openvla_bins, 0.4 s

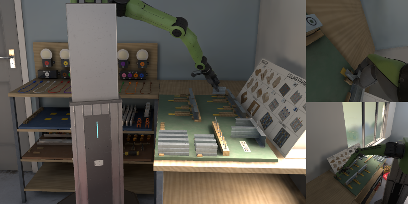R 405 -77 2115, 54 84 -1, 23 -13 96, 0, tips 14 40 124, 23 51 126, 5 52 125, -10 43 56. Base. Camera 579, 0 -96 -28

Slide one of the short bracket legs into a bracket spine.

128 140 131 132 127 127 0 128 128 128 128 128 128 128 128 128 128 128 128 128 128 128
